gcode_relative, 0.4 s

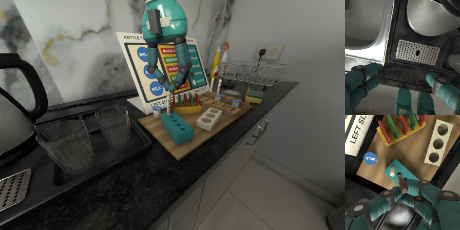R 403 -225 139, -3 -11 -99, -83 -55 9, 0, tips 0 -8 145, 12 12 147, -12 5 145. L 410 208 219, 1 -1 -100, 19 -98 1, 70, tips 0 44 146, 12 -42 147, -12 -42 147. Base. Head -38 30. Camera 179 -56 215, 68 -53 -50, -62 -79 0

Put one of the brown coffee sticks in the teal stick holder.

T1 G91 G1 X0.8 Y0.7 Z-2.1 A0.0 B0.1 C-0.5 S0.2
T1 M100 (thumb) 0.0 -1.0 0.0
T2 G91 G1 X0.0 Y0.0 Z0.0 A0.0 B0.0 C0.0 S70.2
